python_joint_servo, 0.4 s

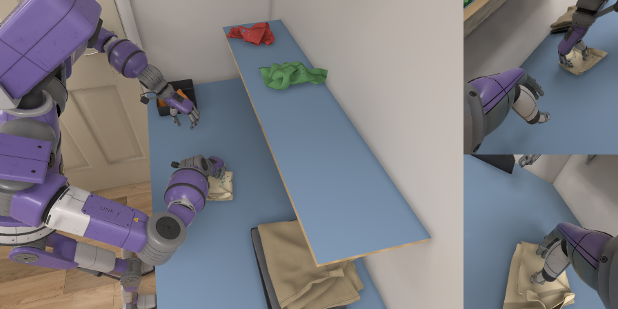R joints 81 24 -93 92 37 -42 36, 471 52 777, 1 0 -100, 65 76 1, 40, tips 11 6 124, 21 60 125, 4 61 125, -13 62 121. L joints 91 81 -96 127 47 -37 38, 409 253 882, 0 0 -100, -90 44 0, 40, tips 15 -19 124, 21 -74 126, 4 -74 126, -13 -75 122. Torso joints 452. Base. Camera 416 -625 1700, 13 64 -76, 97 -23 -3
right.servo_j([1.416, 0.422, -1.630, 1.608, 0.651, -0.742, 0.620])
right.gripper.move(0.040)
right.move_thumb(0.011, 0.006, 0.124)
right.move_index(0.021, 0.060, 0.125)
right.move_middle(0.004, 0.061, 0.125)
right.move_ring(-0.013, 0.062, 0.121)
left.servo_j([1.590, 1.418, -1.677, 2.210, 0.812, -0.650, 0.656])
left.gripper.move(0.040)
left.move_thumb(0.015, -0.019, 0.124)
left.move_index(0.021, -0.074, 0.126)
left.move_middle(0.004, -0.074, 0.126)
left.move_ring(-0.013, -0.075, 0.122)
torso.move(0.452)
base.move(0.000, 0.000, 0.000)

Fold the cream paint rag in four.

right.servo_j([1.436, 0.439, -1.614, 1.660, 0.665, -0.798, 0.640])
right.gripper.move(0.042)
right.move_thumb(0.011, 0.004, 0.124)
right.move_index(0.021, 0.061, 0.125)
left.move_thumb(0.015, -0.019, 0.125)
